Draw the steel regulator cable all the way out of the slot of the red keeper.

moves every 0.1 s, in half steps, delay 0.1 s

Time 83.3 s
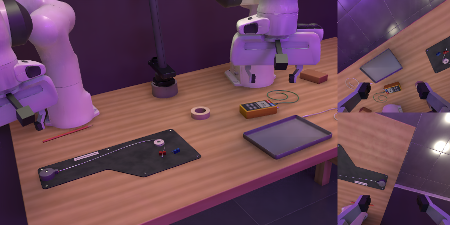C525 R415587416507600498427503432080e340507509 L556581455497600496401498511080e556477563

hold
L486506503494500500500
L466516508486498501500
L443526513476498501500
L425536516470498502460
L411542521468498502460
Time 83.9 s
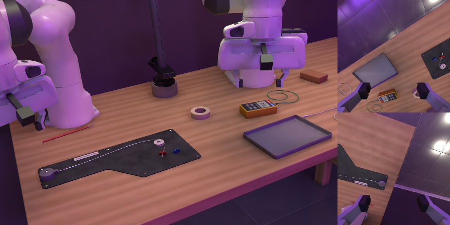C525 R415588416507600498427503432080e340507509 L544586457497598480400498509080e555476566

L409544521468498502460e444514507
L411544521472498501460
L411544523474498499460
L413546520476500499471
L411548523480500501500
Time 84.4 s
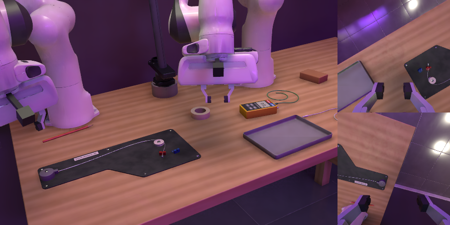C525 R415588416507600498427503432080e340507509 L519598463497589455400500508019e538483567

L413550520482498501500
L413552520484500501500
L417554520486500501500
L419558520488500501500
L429558520492502500500
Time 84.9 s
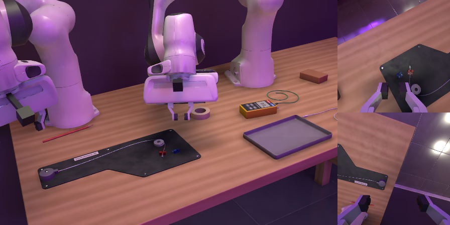C525 R415588416507600498427503432080e340507509 L497611468497583444400500506018e522494567

L445556515494502500500
L462548510
L480540505
L492524500
L498510500
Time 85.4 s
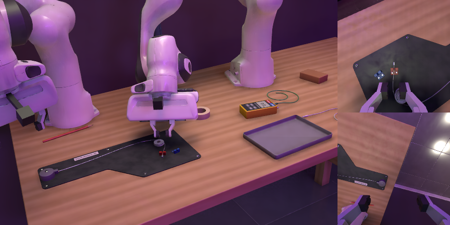C525 R415588416507600498427503432080e340507509 L486625471497581441400500506018e509509568

hold
hold
L501514490
L501528482
L503532484
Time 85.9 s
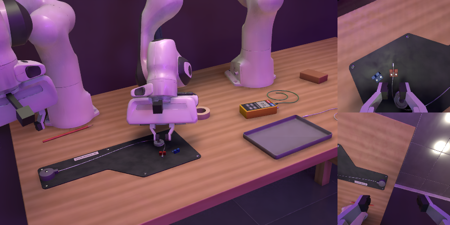C525 R415588416507600498427503432080e340507509 L486628469496581441400500506018e509511565

L500526492
L502520498
L500512500
L498506500
hold
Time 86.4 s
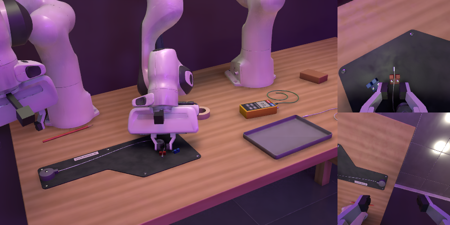C525 R415588416507600498427503432080e340507509 L486633468496581441400500507018e508515562

hold
L502500500500500500482
hold
hold
hold
L500498498
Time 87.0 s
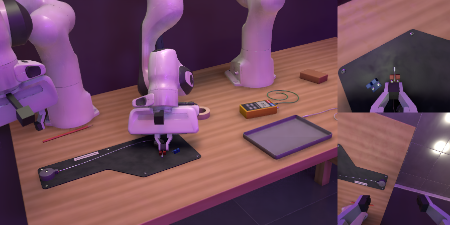C525 R415588416507600498427503432080e340507509 L486633468496581441400500507000e508515562

L500492498
L500486500
L500482502
L502482502
L508486504498502500500
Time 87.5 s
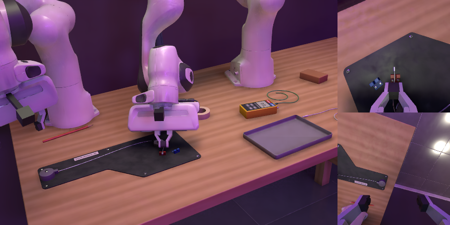C525 R415588416507600498427503432080e340507509 L486630468496581441400500507000e509512563

L514492505498504500500e515486483
L510496501
hold
hold
hold
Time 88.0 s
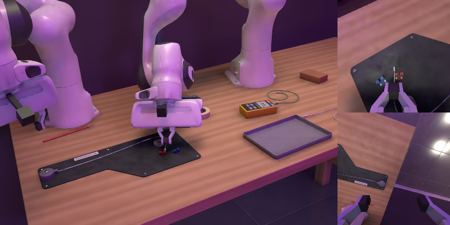C525 R415588416507600498427503432080e340507509 L488628468495580440400500509000e511510561

L505498516498504500500
L510498532498510500500
L508500546498512500500
L505502552496510500500
L497506556496510500500
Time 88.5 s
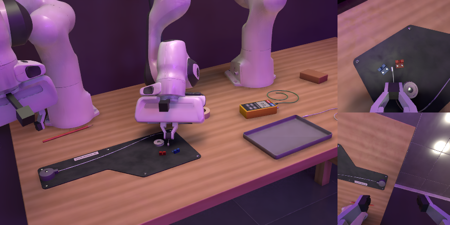C525 R415588416507600498427503432080e340507509 L490628478490579439401500516000e514507561

L495510554498510500500
L496514546498508500500
L496516536498506500500e483512519
L497516524e477516529
L499512514500502500500e479516529
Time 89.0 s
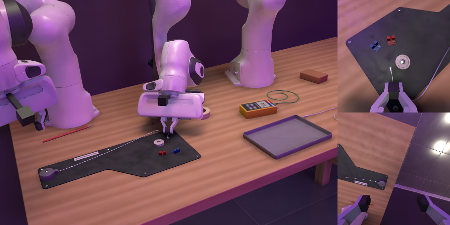C525 R415588416507600498427503432080e340507509 L489632489486577438403500523000e510508566

L502508506e489510517
Le496504504
hold
L498500502500502500500
hold
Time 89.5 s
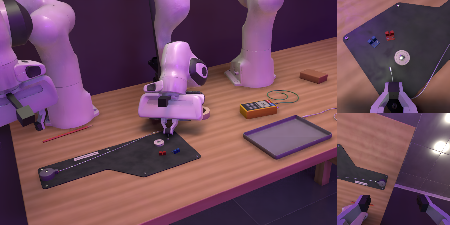C525 R415588416507600498427503432080e340507509 L489633490485577438403500523000e509510568

L500498500
L502498498500500500522
hold
L500500500
hold
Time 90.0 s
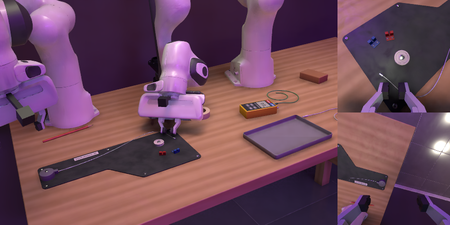C525 R415588416507600498427503432080e340507509 L489633490485577438403500524022e509510568

L500498500500500500540
L500486500500500500540
L500470502500500500540
L501454510500500500530
L505444520
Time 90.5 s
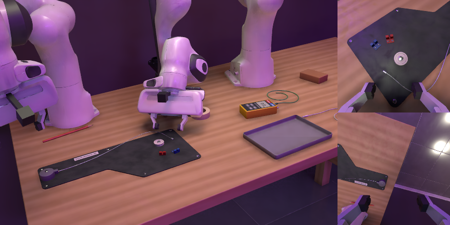C525 R415588416507600498427503432080e340507509 L489626491485577438403500524076e512504571

L508438530
L508438534
L506446532
L507458526
L505478516500498500500
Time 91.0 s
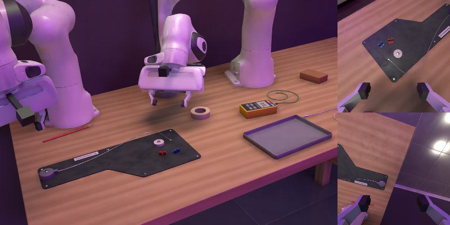C525 R415588416507600498427503432080e340507509 L491611499485577439403500524080e521491582

hold
L500500500
hold
hold
hold
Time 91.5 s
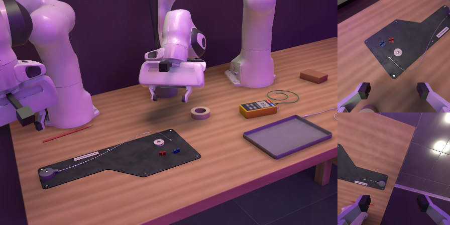C525 R415588416507600498427503432080e340507509 L491610500485577438403500523080e522490583

hold
hold
hold
hold
hold
